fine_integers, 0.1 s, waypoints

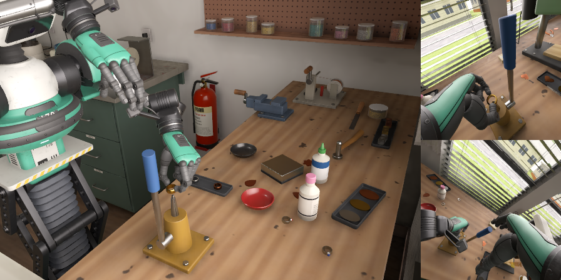R 431 -6 432, 0 0 -100, 100 0 0, 96, tips 15 -12 123, 21 106 124, 4 106 125, -13 107 122, -28 104 102. L 491 45 189, -6 -35 -94, -99 16 0, 11, tips 18 -28 107, 18 -65 108, 6 -44 66, -10 -41 59, -21 -41 53. Camera 985 -458 680, -53 71 -46, 82 57 -5
43082,-632,43188,-22208,-22206,-31,9600,1492,-1201,12307,2112,10563,12425,393,10631,12533,-1256,10666,12163,-2816,10434,10224,49132,4499,18931,18399,-21713,3306,1104,1783,-2807,10673,1793,-6452,10826,627,-4370,6639,-972,-4095,5889,-2144,-4070,5328

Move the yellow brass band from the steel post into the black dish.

43056,-628,43217,-22205,-22209,-33,9600,1492,-1200,12307,2112,10562,12425,393,10631,12533,-1256,10666,12164,-2816,10434,10224,48515,7383,18856,18393,-21714,3299,710,1760,-3005,10546,1850,-6064,10680,625,-4370,6683,-993,-4018,5996,-2085,-3982,5387
